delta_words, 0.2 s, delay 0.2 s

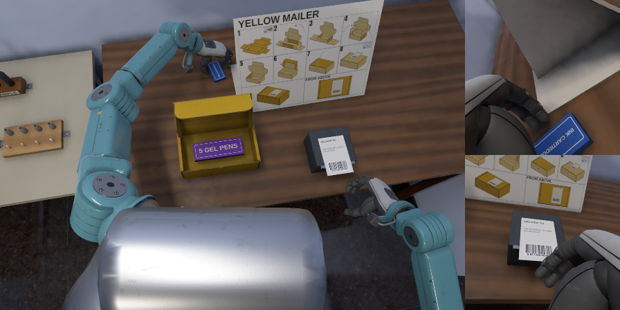R 310 823 174, -44 90 -2, 27 15 95, 48, tips 15 15 125, 21 79 125, 4 78 125. L -46 928 643, 1 100 0, -92 1 -39, 56, tips 15 -12 125, 21 -83 126, 4 -83 125. Base. Camera 1736, 1 94 34, 100 -1 0

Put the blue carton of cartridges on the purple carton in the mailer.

R open 1t500500500i500500500m500500500 L right 2 down 15 open 1t500501500i500500500m500500500 B500500500
